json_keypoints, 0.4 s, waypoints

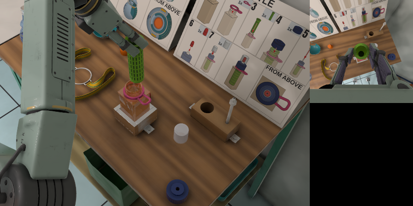R 643 -36 321, 54 -4 -84, -8 -100 0, 43. Camera 386 -564 863, 31 51 -80, 86 -52 0
{"arm": {"points": [578.1, -31.1, 421.8, 645.1, -4.4, 320.8, 640.1, -67.4, 320.6]}}

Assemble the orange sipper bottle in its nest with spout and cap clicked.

{"arm": {"points": [570.4, -27.4, 325.5, 636.6, -1.5, 224.1, 631.8, -62.4, 223.8]}}
